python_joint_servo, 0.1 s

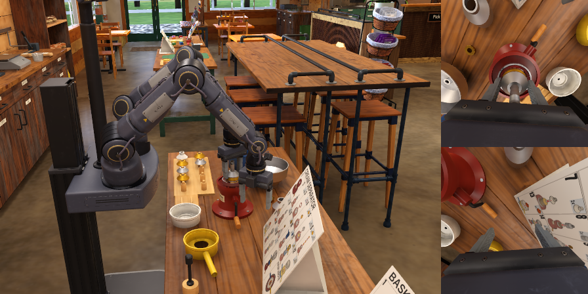R joints -6 47 -19 90 -9 42 -54, 522 -260 882, 0 0 -100, 80 -60 0, 89. L joints -26 59 7 85 -31 51 -6, 469 -54 902, 0 0 -100, -86 -51 0, 57. Torso joints 563. Base. Camera 272 -1530 1602, 9 93 -37, 99 -11 -2
right.servo_j([-0.103, 0.828, -0.339, 1.563, -0.150, 0.733, -0.944])
right.gripper.move(0.089)
left.servo_j([-0.458, 1.028, 0.127, 1.482, -0.533, 0.897, -0.112])
left.gripper.move(0.057)
torso.move(0.563)
base.move(0.000, 0.000, 0.000)

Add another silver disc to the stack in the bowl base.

left.servo_j([-0.456, 1.045, 0.122, 1.479, -0.537, 0.885, -0.110])
left.gripper.move(0.072)
